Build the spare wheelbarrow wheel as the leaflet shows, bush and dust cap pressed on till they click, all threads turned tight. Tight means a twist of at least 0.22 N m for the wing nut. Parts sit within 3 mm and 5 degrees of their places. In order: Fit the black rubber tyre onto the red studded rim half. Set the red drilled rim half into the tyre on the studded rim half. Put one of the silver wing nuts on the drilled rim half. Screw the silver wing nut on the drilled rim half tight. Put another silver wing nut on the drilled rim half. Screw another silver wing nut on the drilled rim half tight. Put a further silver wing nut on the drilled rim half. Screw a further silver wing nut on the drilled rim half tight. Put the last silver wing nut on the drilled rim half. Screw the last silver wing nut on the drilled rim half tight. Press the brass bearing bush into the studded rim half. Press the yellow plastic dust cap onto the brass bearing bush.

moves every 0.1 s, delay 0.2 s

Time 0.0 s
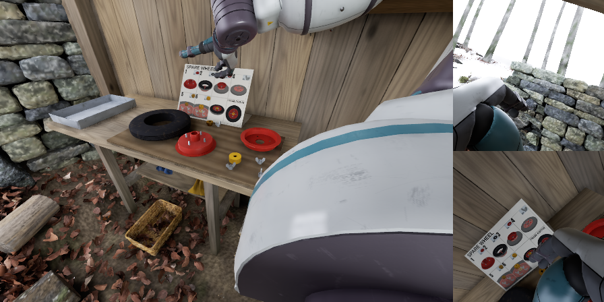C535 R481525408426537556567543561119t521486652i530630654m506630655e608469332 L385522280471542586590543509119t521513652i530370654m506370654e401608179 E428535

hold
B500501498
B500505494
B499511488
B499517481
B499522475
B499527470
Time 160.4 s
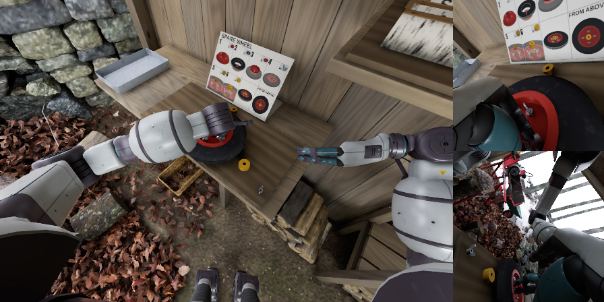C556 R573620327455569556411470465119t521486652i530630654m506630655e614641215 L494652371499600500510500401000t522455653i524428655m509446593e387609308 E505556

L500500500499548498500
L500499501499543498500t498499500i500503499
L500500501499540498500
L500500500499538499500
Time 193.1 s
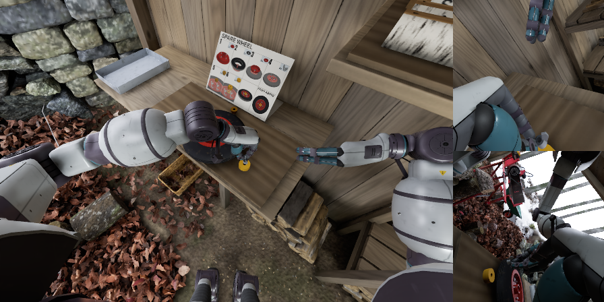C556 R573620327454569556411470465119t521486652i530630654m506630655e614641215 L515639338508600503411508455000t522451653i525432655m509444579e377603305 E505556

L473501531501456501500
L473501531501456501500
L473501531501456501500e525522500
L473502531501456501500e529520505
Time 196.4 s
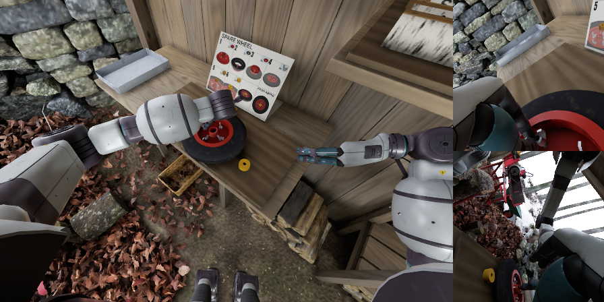C556 R573620327455569556411470465119t521486652i530630654m506630655e614641215 L474651385493600506575509435000t521451652i525431655m509444579e393601320 E505556

hold
L501502501
L501500501
L501497501
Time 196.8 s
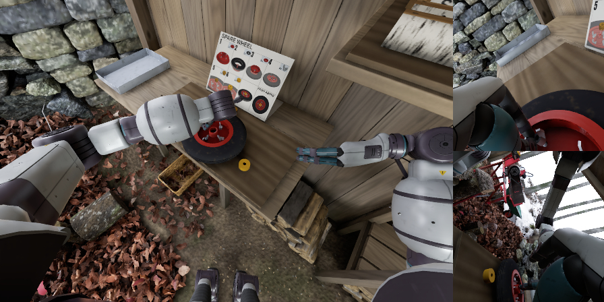C556 R573620327455569556411470465119t521486652i530630654m506630655e614641215 L474652385493600506575509435000t521451652i525431655m509444579e393601319 E505556

L500494501
L500492501t502497500
L500491500t501499500i500503499m500500501
L500494499t501498500m500501503
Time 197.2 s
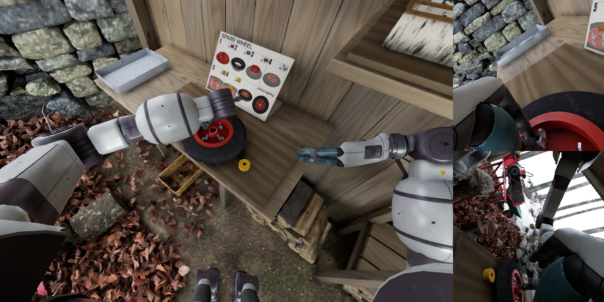C556 R573620327455569556411470465119t521486652i530630654m506630655e614641215 L474650385493600506575509435000t522451652i525431655m509444579e393600319 E505556

L500496499m500501504
L500498500m500501504
hold
hold
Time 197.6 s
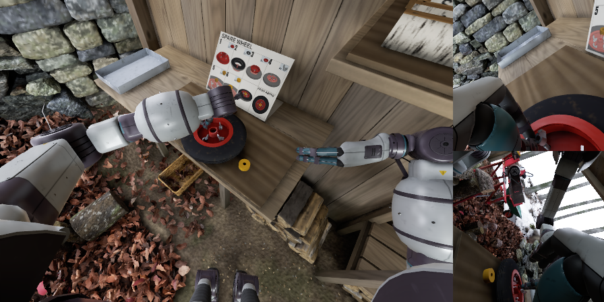C556 R573620327455569556411470465119t521486652i530630654m506630655e614641215 L474648385493600506575509435000t522452653i524431655m509445583e393600320 E505556

hold
L500496500e498492504
L501490500e497486507
L505481499500502500500e498478512
L512478497499506501500e500475515
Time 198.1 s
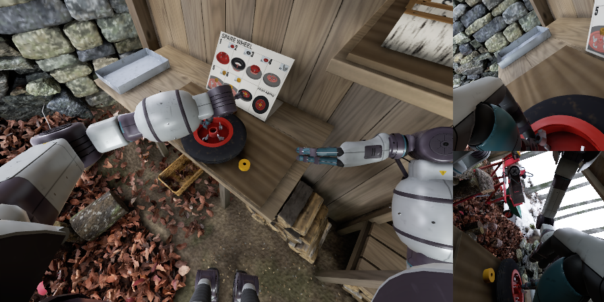C556 R573620327455569556411470465119t521486652i530630654m506630655e614641215 L475647385493600506575509435000t522452653i524431655m509446584e393599320 E505556

L524480495499513502500e507479516
L537487492499519503500e513486515
L547494489499524504500e519491514
L553497488499528505500e522492514
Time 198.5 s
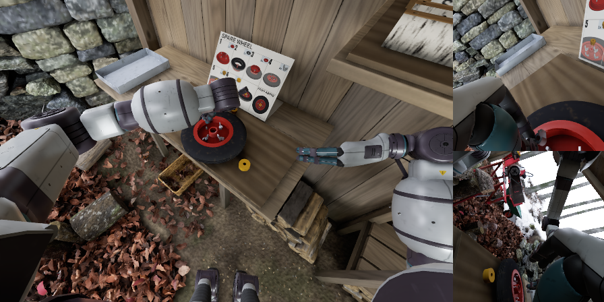C556 R573620327455569556411470465119t521486652i530630654m506630655e615641215 L480639384493600506569510428000t522452653i524431655m509446584e393589326 E505556

L555499488499530505500t501496499i501504499e522491514
L555500488499531505500i501505499m500500499e522491514
L555500488499532504500t501495498i501506498m500499498e521490513
L555500487498532504500t501494498m500499497e521490512
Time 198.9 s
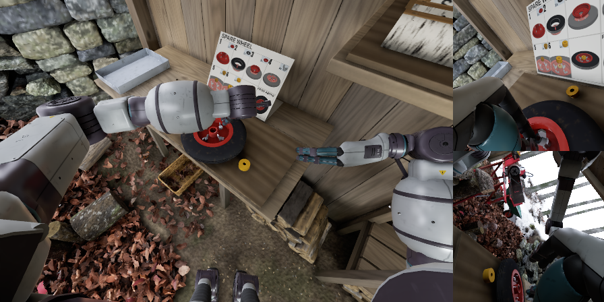C556 R573620327455569556411470465119t521486652i530630654m506630655e614641215 L500637379488599509536512408000t522452653i525431655m509446584e402586332 E505556

L555500487498532504500i501506498m500499497e523489512
L555501487499532504500m500500497e524489512
L555501488499531504500m500500498e525489511
L554501488499530504500e526490510
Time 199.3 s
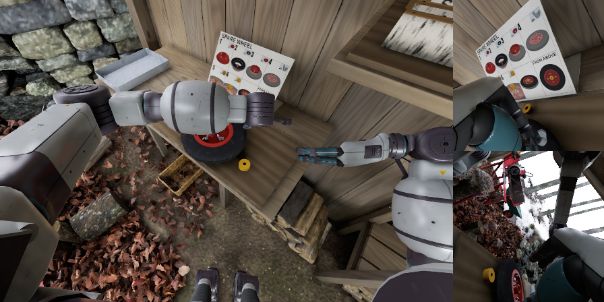C556 R573620327455569556411470465119t521486652i530630654m506630655e615641215 L523637374485598512491511401000t522452653i525432655m509444581e412581338 E505556

L550504489499527503500e526492508
L544512490498524503500
L532520494499517502500
L519527496499510500500
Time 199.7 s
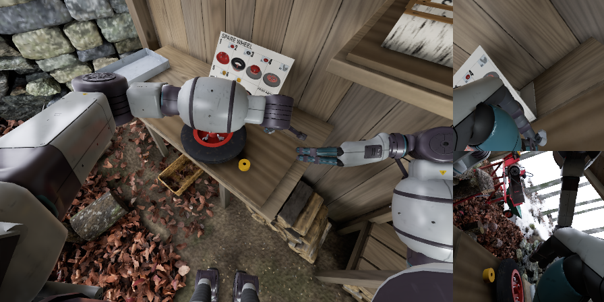C556 R573620327455569556411470465119t521486652i530630654m506630655e614641215 L545638369485597518450508413000t522452653i525432655m509444579e424577342 E505556

L508532498499505499500e504515495
L501533500e502515495
L499533500e502517494
Rm496503499 L499533499e502519493
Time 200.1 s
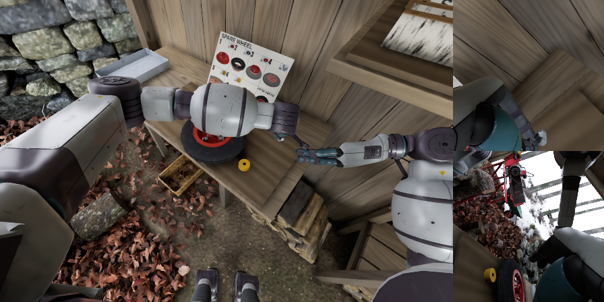C556 R573620327455570556411471465119t521486652i530630654m509628655e614641215 L554648367486598517436504423000t522452653i525432655m509444579e429580342 E505556

L499525500
Rm493502499 L498521499
Rm492499500 L498516499
Rm493495501 L499509499
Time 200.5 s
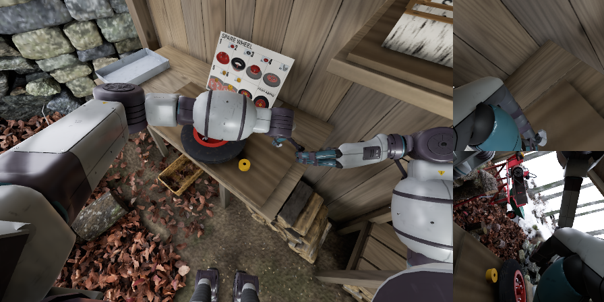C556 R572621327455570556411472463119t521486652i530630654m512633654e615641215 L555657367486598511436499423000t522452653i525432655m509444579e430584341 E505556

Rm499498501
Rm501499500
Rm503500500
hold
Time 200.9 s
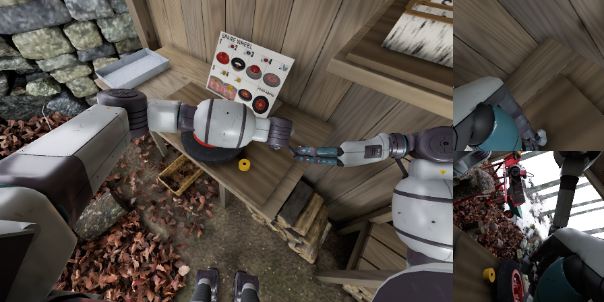C556 R573620327455569556411470465119t521486652i530630653m503631654e615641215 L554662367486597518436505423000t522452653i525432655m509444579e431587339 E505556

Rm501500500 Lt501496499i500505499
Lt500499500i500502500
Lt500501500i500499500
hold
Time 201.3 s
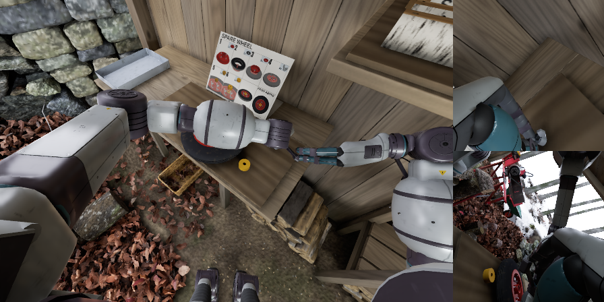C556 R573620327455569556411470465119t521486652i530630653m506631654e614641215 L554662367486597519436506424000t522452653i525432655m509444579e430587339 E505556

Lt500501500i500499500
Li500499500
Lt501503500i500497500
Lt500506500i499494500m500500502
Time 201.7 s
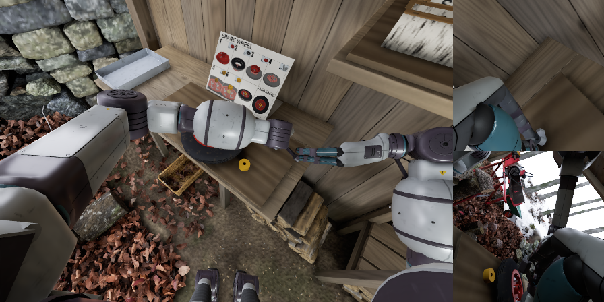C556 R573620327455569556411470465119t521486652i530630653m506631654e614641215 L554662367486597519436506424000t521453653i525430655m509445579e430587339 E505556

Lt500506500m500503505
Lm500501508
Lm500500505
Lm500500503
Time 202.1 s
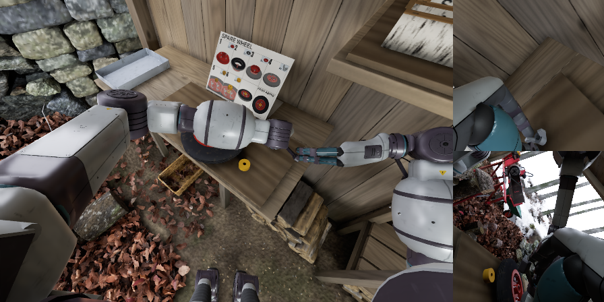C556 R573620327455569556411470465119t521486652i530630653m506631654e614641215 L554662367486597519436506424003t521458653i524425655m509446582e430587339 E505556

L500499500m500500503
L500496500
L500493500m500500503
L500488500m500500503
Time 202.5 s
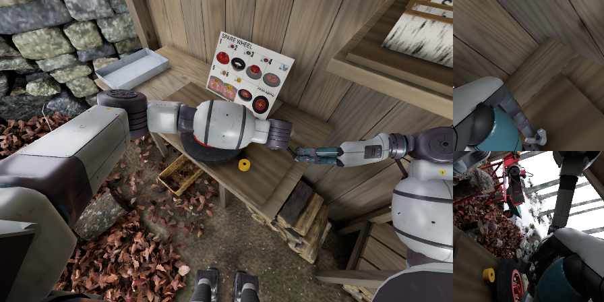C556 R573620327455569556411470465119t521486652i530630653m506631654e614641215 L554662367486597519436506424004t521460653i524424655m509446588e430587339 E505556

L500484500m500500503
L501484500m500499502e500489505
Ri502495502 L501487499
Ri503492503 L501491498
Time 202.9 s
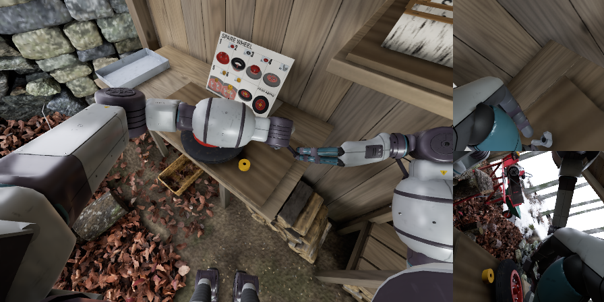C556 R573619327454569556412469465119t521486652i528635651m506631654e614641215 L554657367487597521435508424004t521460653i524424655m509446592e429585340 E505556

Ri504490504
Ri504488505 L502495499
Ri504486505
Ri504485505
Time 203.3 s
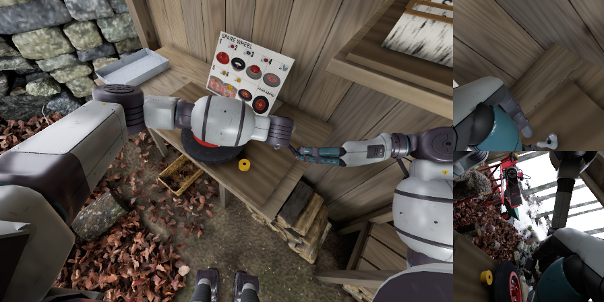C556 R573619327452569555412468464119t521486652i528638650m506631654e614641215 L554655367487596523435509424005t521460653i524424655m509445593e429584340 E505556

Ri504486505 L501495498494499497500
Ri503487505 L501495498491500494500
Ri503486504 L499495499489500490500
Ri502486504 L498495500488500487500
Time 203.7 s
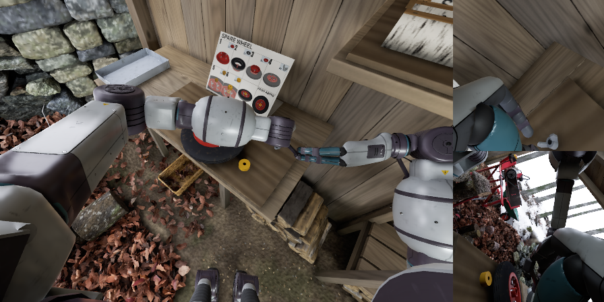C556 R573618326452568555413467464119t521486652i529633652m506631654e614641215 L554656367487596523436510424005t521460653i524424655m509445593e429585340 E505556

Ri499497501m504495501 L497498501488500488500
Ri498508498m505489502 L497499503489501490500
Ri498509497m508486503
Ri498507498m510483504 L498498501491503495500
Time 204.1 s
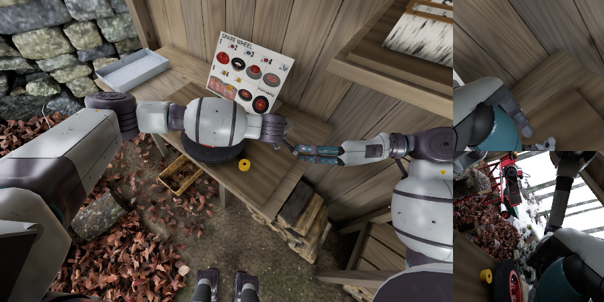C556 R572619327453569556412468465119t521486652i532620656m499641652e614641215 L554656367499599515439511422005t521460653i524424655m509445593e423588337 E505556

Rm511482504
Rm503497501
Rm498504499 L500501501
Rm497506499
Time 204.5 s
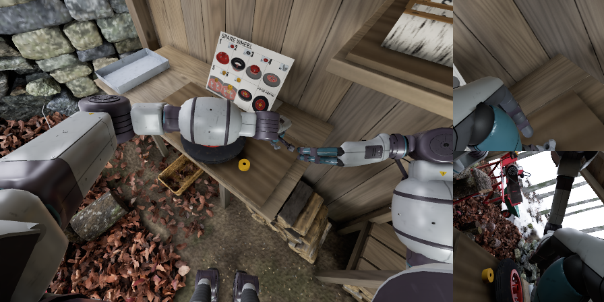C556 R573620327454569556411469466119t521486652i530627655m508625655e614641215 L554655367505599511439511422005t521460653i524424655m509445593e419589337 E505556

Rm498504499
hold
hold
L500502499
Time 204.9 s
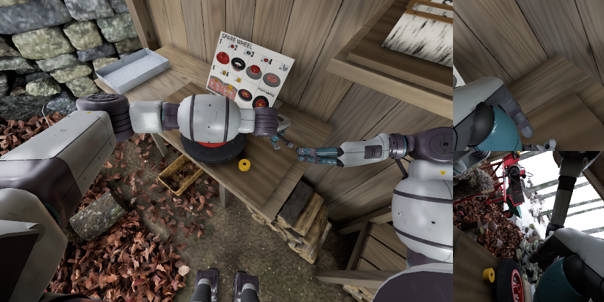C556 R573620327455569556411470465119t521486652i530628654m506629655e614641215 L554655367505600507438509422005t521460653i524424655m509445593e419588337 E505556

L500506498
L501511497e502503499
L502514497
L502512499
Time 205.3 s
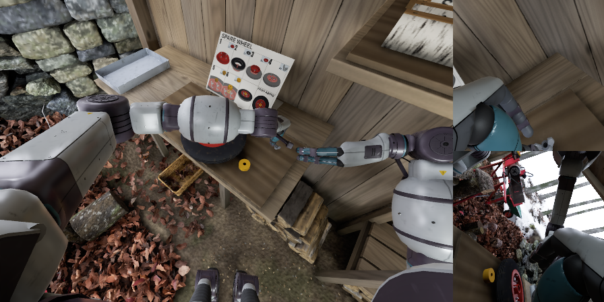C556 R573620327455569556411470465119t521486652i530628654m506630654e614641215 L554657367505600507438509422005t521460653i524424655m509445593e419589336 E505556

L500510499
L499506500
hold
L500501500
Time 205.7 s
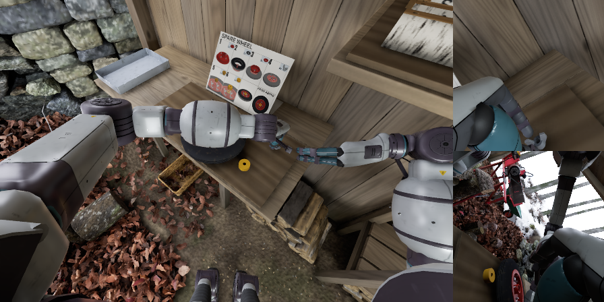C556 R573620327455569556411470465119t521486652i530628654m506630654e614641215 L554661366506600507438509422005t521460653i524424655m509445593e420591336 E505556

hold
Li500501500
Lt500497500i501505500
Lt500496500i501506500
Lt500496500i501506500
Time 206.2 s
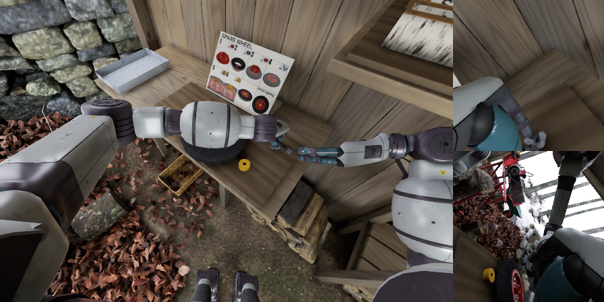C556 R573620327455569556411470465119t521486652i530628654m506630654e614641215 L554662366506600507438509422004t521460653i524425655m509445593e420591335 E505556

Lt500496500i501506500
Lt500496500i501506500
Lt500496500i500501499
Lt500499499i500504498
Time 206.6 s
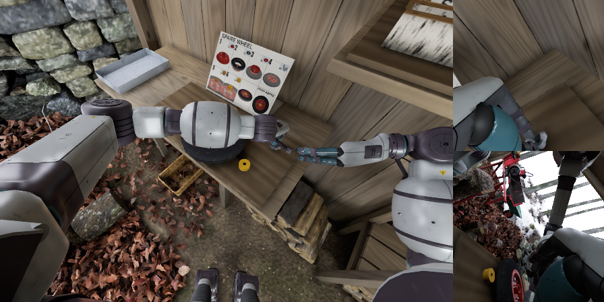C556 R573620327455569556411470465119t521486652i530628654m506630654e614641215 L554661366506600507438509422000t522455653i525432656m509445593e420591335 E505556

Lt501495498i501507498m500500497
Lt500496498i500503499m500501496
Lm500500496
L500498500m500500496
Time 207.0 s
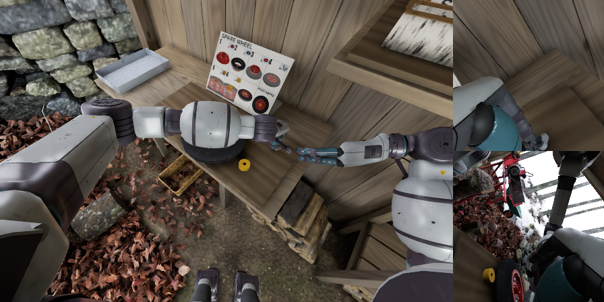C556 R573620327455569556411470465119t521486652i530628654m506630654e614641215 L554661366506600507438509422000t521456653i525436655m509445591e420591335 E505556

L500495500t501495499i500501500
L500486500
L500475500e498486506
L498465501500499500500e496480508
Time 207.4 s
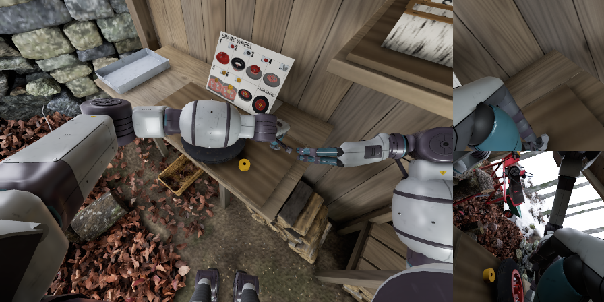C556 R573620327455569556411470465119t521486652i530628654m506630654e614641215 L554660366506600507438509422000t521456653i525436655m509446586e420591335 E505556

L494459501500497500500e494478508
L484463503499492500500
L474472506499487500500
L462484508500481500500
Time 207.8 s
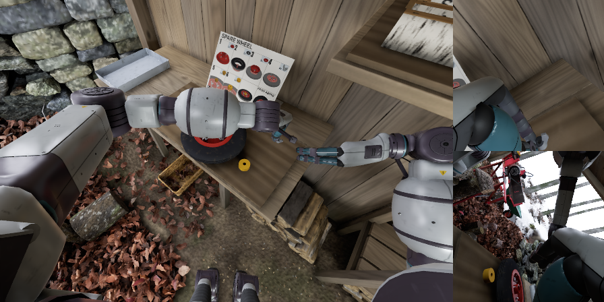C556 R573620327455569556411470465119t521486652i530628654m506630654e614641215 L553645366506600507441509420000t521455653i525435655m509446586e418584338 E505556

L454493510500476501500t501494499i501503499m500500498e479502492
L448499512500471501500t501493498i501504498m500500497e479504491
L446501513500469501500m500500496e481506490
L445504512500468501500t501492498m500500497e482509490
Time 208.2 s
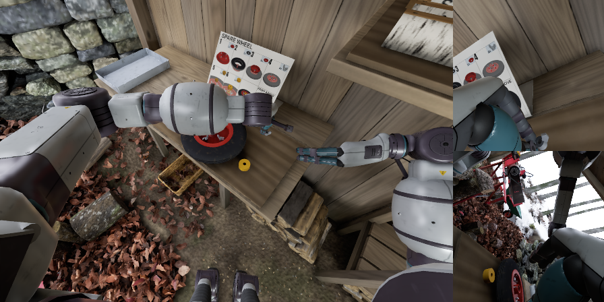C556 R573620327454569556411470465119t521486652i530628654m506630654e614641215 L536639370504600508466509406000t521455653i525435655m509446585e410583336 E505556

L444502513500468501500m500499497e484507490
L444503512500468501500m500499497e486507491
L445502513500468501500e487506491
L445503513500468501500e488507491
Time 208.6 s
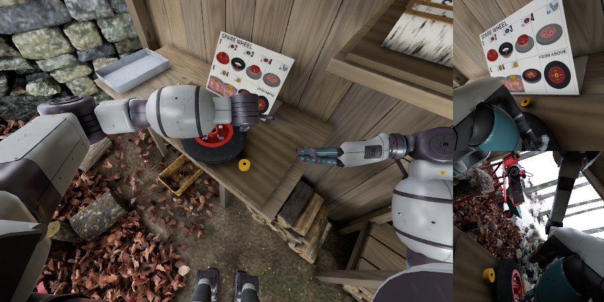C556 R573620327455569556411470465119t521486652i530628654m506630654e614641215 L513640376500600508511508401000t521456654i526437655m509445581e402586332 E505556

L444502513500468501500e488506491
L446504513500470501500e489507491
L449508512500472501500e490507491
L460512510500478501500
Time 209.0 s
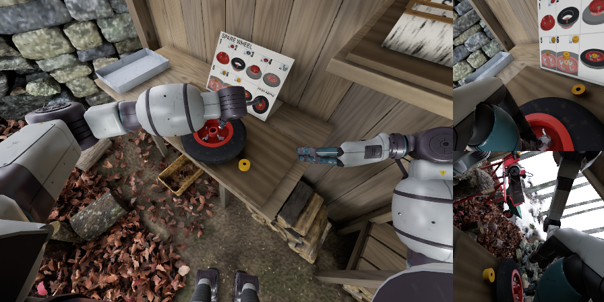C556 R573620327455569556411470465119t521486652i530628654m506630654e614641215 L490641381497600507553508415000t521456654i526437655m509445579e395588328 E505556

L471517507500485502500
L484518504500491502500
L493514502500496501500i500501499
L499508500t502495498i500500499m500500501
